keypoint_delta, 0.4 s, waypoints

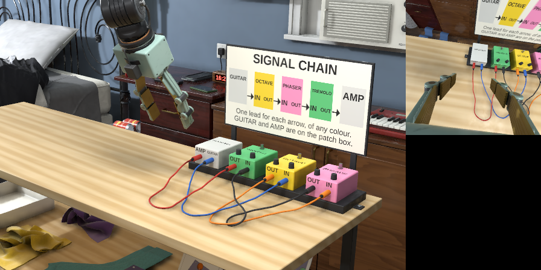R -85 441 1618, 30 88 36, 77 -1 -64, 110. Camera 640, 0 29 96, 100 -1 0

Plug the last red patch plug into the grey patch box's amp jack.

R510500503498500499498501499
